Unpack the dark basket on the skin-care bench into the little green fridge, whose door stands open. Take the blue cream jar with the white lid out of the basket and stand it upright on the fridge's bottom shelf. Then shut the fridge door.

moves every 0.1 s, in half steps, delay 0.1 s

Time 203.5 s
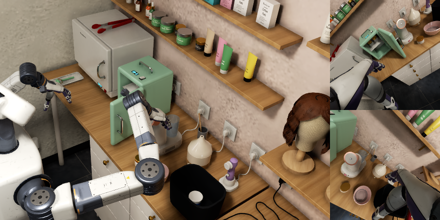C539 R511789568500600500580500560096t515488623i521606624m504606625r487607622l472604602e510757473 L401802616500600500420500440096t515512623i521394624m504394625r487393622l472396602e318805596

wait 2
Ri501500500r500489501l500498501
Ri502500500m501500500r500458494l502476507
Ri502500500m502500500r502437467l506446496
Rm502500500r503451448l507440468
Rl505463455
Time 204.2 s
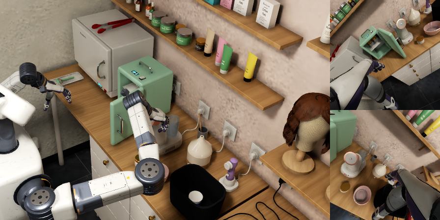C539 R511789568500600500580500560096t515488623i523605624m506606625r489542589l477548596e510757473 L401802616500600500420500440096t515512623i521394624m504394625r487393622l472396602e318805596

Rl501490466
Rl500500486
Rt500501500i500499500m500499500r500501495l500501494
R515510493500498500500t500510501i500492501m500490500
R538524481500496500500r500500497
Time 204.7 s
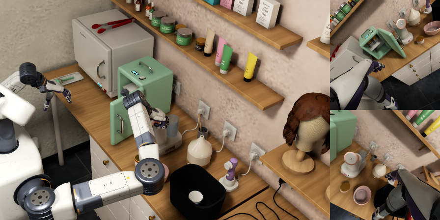C539 R512789568500600500580500560096t515491624i523602625m506603625r490540567l479539560e510758473 L401802617500600500420500440096t515512623i521394624m504394625r487393622l472396602e318805596

R566542467500492500500i501494501m500495500
R582554459500490500500t500504501i500497500m500499500
R589560454500490500500t500500501m500499500
R590564453500490500500e515534438
R589566454500488500500t500499500e511532439
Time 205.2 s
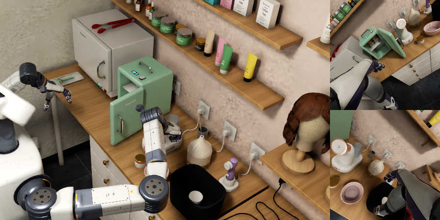C539 R531803558500600500575500566083t515498625i523595625m506597625r490540566l479539560e514766458 L402802616500600500420500440096t515512623i521394624m504394625r487393622l472396602e318805596

R587566453500488500500e507532444
R585568452500490500500e504536449
R585570452502492499500e501536456
R581568455502492499500e500530464
R572562459500492500500
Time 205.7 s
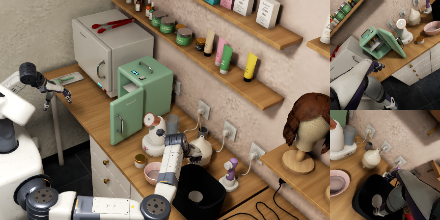C539 R552820545500600500569500573083t515497625i523595625m506596625r490540566l479539560e515774447 L401801616500600500420500440096t515512623i521394624m504394625r487393622l472396602e318805596

R560554466500492500500
R548542473
R531528481
R514512492500498500500
hold
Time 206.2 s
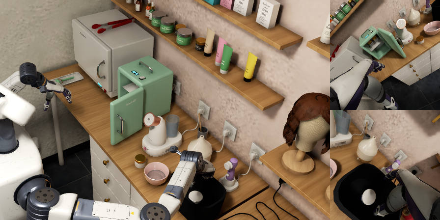C539 R563829539500600500566500576083t515497625i523595625m506596625r490540566l479539560e514779444 L401801616500600500420500440096t515512623i521394624m504394625r487393622l472396602e318805596

hold
hold
R497524502
R495548504
R495568504
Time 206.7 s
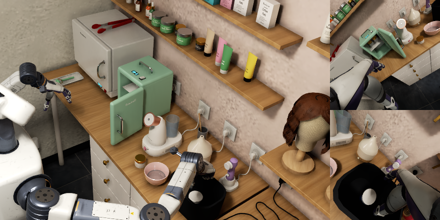C539 R562834539500600500565501576083t515497625i523595625m506596625r490540566l479539560e514781445 L401801616500600500420500440096t515512623i521394624m504394625r487393622l472396602e318805596

R497570502502502499500
R498572501
R499570498e495522506
R500564500e495520509
R500554500
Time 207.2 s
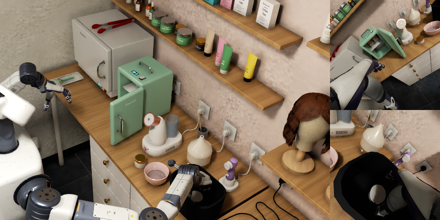C539 R562851540500600500566500575083t515497625i523595625m506596625r490540566l479539560e513788447 L401801616500600500420500440096t515512623i521394624m504394625r487393622l472396602e318805596

R500544500
R500532500
R500516500
R500506500
hold
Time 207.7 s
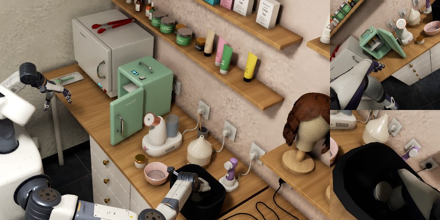C539 R562858540500600500566500575083t515497625i523595625m506596625r490540566l479539560e512791448 L401801616500600500420500440096t515512623i521394624m504394625r487393622l472396602e318805596

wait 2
Rt500510500i501488500m500488500
hold
Rt500509499i500489500m500488500
Rt500508499m500494500
Rt500509500i500501500m500495500
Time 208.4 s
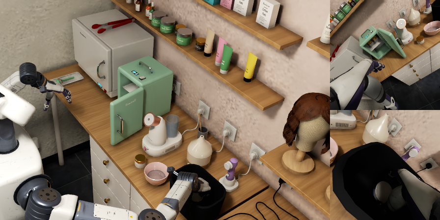C539 R562858540500600500566500575060t515508625i524583625m506584625r490540566l479539560e512791448 L401802616500600500420500440096t515512623i521394624m504394625r487393622l472396602e318805596

Rt500506500i500497500
Rt501523497i499487498m500488497r500500498l500501498
Rt503538491i498479497m500479494r500500497l501500497
R500484500500496500500t504544487i498477496m500477493r500500497l501501497 L509502498496500498500
R500456500500492500500t504546486i498475496m500475493r500500497l501501497 L522504493489502493500
R500422500500488500500i498475495r500500497 L537506489485504487500
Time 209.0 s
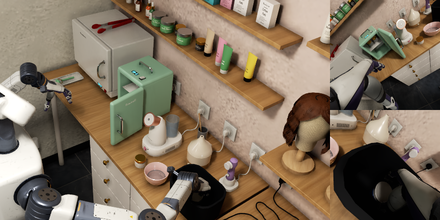C539 R562855540500600500564500577054t515512625i524581625m506581625r490540563l479540556e512790447 L404802616502600497419500441096t515512623i521394624m504394625r487393622l472396602e318805597

R500400500500484500500t503543487i497476495m499476493r500500497l500500498 L545508486481506485500
R500386500500482500500t503538490i497480497m499480495r500500497l500500498 L551510484477506483500
R498382501500480500500t502531493i498484498m499484496l500500498e510448490 L555512480475506481500
R482390503500476500500t502522497i499488499m500488498r500501497l500501498e509450493 L557514479475506481500
R455402507500470500500t501513499i499492500m501492499l500501498e507458489 L558516478475506481500
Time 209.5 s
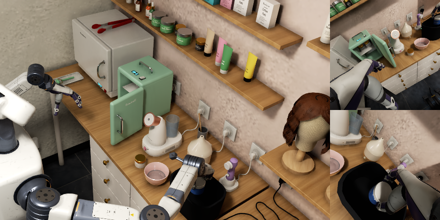C539 R561828540501600500550500586055t515511625i524581625m505581625r490540558l479541553e514778444 L417804610515596477416500445096t515512623i521394624m504394625r487393622l472396602e323807599

R426426512498464501500r500501497l500501498 L557516476474506482500
R405448515498462501500t501517498i499491499m500490498l500501498 L558516473473506481500
R392470520500462503500t502529495i499487498m500486497r499502499l500501499 L558518470473506481500
R387484521501462502500t503543489i498479496m499479494 L558520470474504482500
R386494520501464502500t504547486i498477495m500477493l500500501 L557518469472504484500
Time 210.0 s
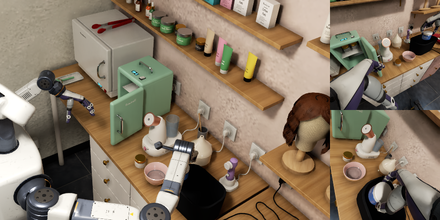C539 R537816545501600500520500598055t515510625i524580626m506580626r490542556l478542550e515775441 L432808602527585454414500450096t515512623i521394624m504394625r487393622l472396602e331815598

R385500521500464500500t504544487m500478493e500502510 L556520467472506484500
R385502521498466501500t503538491i498481497m500481495e500502513 L556520464472506484500
R385504521498466501500t502530494i498485498m500485496r500501499l500500499e499506518 L556522464472506484500
R386504520500466503500t502521497i498489499m500489498r500501498e498508524 L556522462472506484500
R387504521501464502500t501512499i499494500m500493499l500501498e499504531 L555524460472506484500
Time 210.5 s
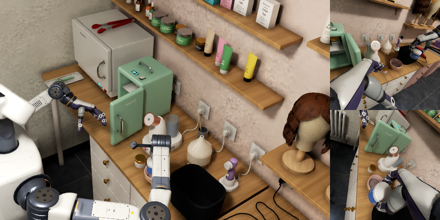C539 R509816550501600500490500599055t515510625i524580626m506580626r490543555l478542550e515776445 L446813592534566433411500455096t515512623i521394624m504394625r487393622l472396602e342826592

R387504521501464502500i499494499r500501499 L554526458473504485500
R387504521500466500500t501519498i499490499m500490498l501500500 L552524460475504487500
R392504518498468501500t502530495i499486498m500486496r500500502l501499502 L549522462477504487500
R401504516500470500500t503544488i498479496m500479493r500499502 L543520464479504489500
R417502514501474502500t504546487i498478496m500478493 L536518467480504490500
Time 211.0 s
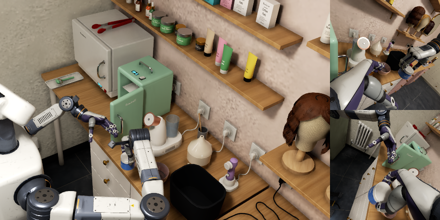C539 R481818556501600500461500592055t515510624i524580626m506580625r490543556l478542551e514778456 L459818581537546419409500459096t515512623i521394624m504394625r487393622l472396602e351836584

R434502513500480500500t503544487 L529516472484504492500
R455500507500486500500t503542489m499479494 L521512481488502494500
Rt503537491i497481497m499481495r500500499
R496498501t502531494i498484498m499484496
R500498500t502525496i498487498m500487497
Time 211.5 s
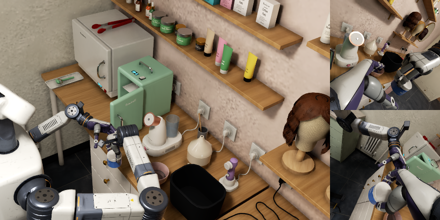C539 R472818558501600500452500588055t515511625i524580626m506580626r490543556l478542551e513779461 L464820577537537415408500461096t515512623i521394624m504394625r487393622l472396602e355839580

Rt501521497i499489499m501489498
Rt501518498i499491499m501491498 L500500500t500498501i500502501m500502500r500502500l500502501
Rt501520498i499490499m500490498 L508500481t500493501i500507501m500501500r500506500l500504502
Rt501528495i498486498m500487496 L520500457t500486503i500507502m500504500
Rt502538491i498482497m500482495 L528500435t500493500i500506500m500505500r500505500l500502501e520514474
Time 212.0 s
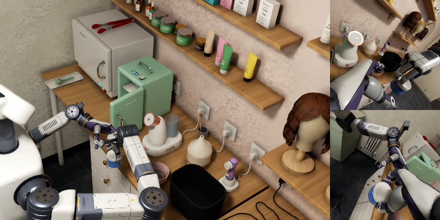C539 R471818558500600500452500588055t515510625i524580626m506580626r490543556l478542551e513779461 L465820573537537415408500461091t515505625i521401626m504396625r488398622l472399604e356840579

Rt503542489i498479496m500480494 L532500430t500498500m500505500r500505500l500504502e522516470
L528500435500498500500m500505500e522514473
Rt503540490i498480496 L522500447t500494500i500502500m500502500
Rt503537491i498481497m499482495 L514500466t500478500i500510501m500505500
Rt502533493i498484497m500484496 Lt500501500i500499500m500502500l501501501
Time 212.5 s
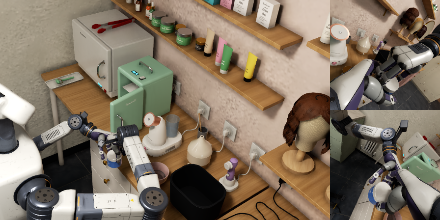C539 R472818558500600500452500588054t515511625i525580625m506580625r490543556l478542551e513779461 L471820559537537415408500460074t515494625i521407626m504403625r488403622l472403606e360843573

Rt502528495i498486498m500486497 L500500497i500497499
Rt502525496i498488498m500488497 L500500500t500513499i500495499l501500500
Rt502523497 Lt500505499l500499500
Rt502522497i498489499m500489498 Lt500493499i500509500m500508500r500508500l500505502
Rt501525496i499488499m500488497 Lt500488500i500513500m500512500r500512500l500509503
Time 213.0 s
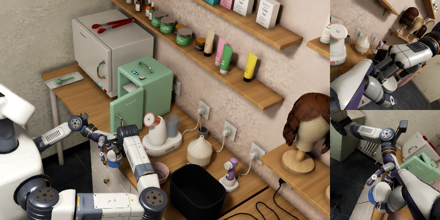C539 R472818558500600500452500588055t516510625i524580625m506580626r490543556l478542551e513779461 L471820558537537415408500460079t515500624i521407625m504406625r488405622l473405607e360843573

Rt502532494i499485498m500485496 Lt500488500i500513500m500512500r500512500l500512502
Rt502538491i498481497m500482495 Lt500488500i500506500m500512500r500512500l500510500
Rt502540490i498480496m500481494 Lt500496500i500500501m500505500r500505500
Rt502539490 Lt500491500i500506500m500502500r500504500
Rt502537491i498481497m500482495 Lt501473496i500516498m500506498r500503500
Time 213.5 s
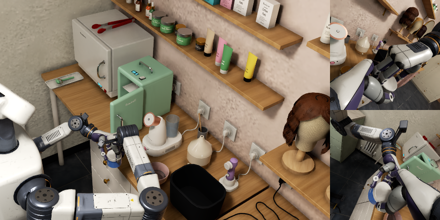C539 R472818558500600500452500588054t515511624i524580625m506580625r490543556l478542551e513779461 L472820558537537415408500460057t515490625i521418626m504417626r488420622l473420609e360843573

Rt502535492i498482497 Lt503457488i499524495m500511497r500505499
Rt502533493i498484497m500484496 Lt503455487i499524495m500512497r500506499
Rt502529495i498485498m500486497 Lt504454485i499527494m500515497l500503500
Rt502527496i498487499m500487497 Lt503456486
Rt502525496 Lt503458487i500526495m501514497
Rt502524496i498488498m500488497 Lt502463490i500522496m501512498
